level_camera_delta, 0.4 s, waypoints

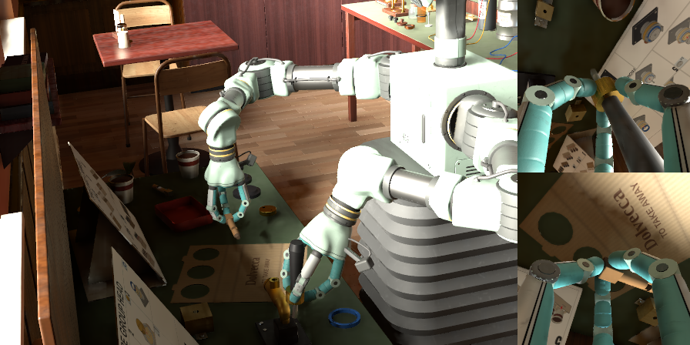R -129 820 1764, 0 100 0, 27 0 -96, 9, tips 0 -8 142, 14 6 145, -13 6 144. L 20 732 1248, -49 87 -9, -25 -24 -94, 26, tips 0 22 146, 15 -8 144, -21 -11 146. Base. Camera 952, -3 37 93, 100 7 0

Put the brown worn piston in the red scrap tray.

R440500610501502500513t500517489i462485467m537485468 L499500500500500500486t499486494i489505494m517514490 B501500500
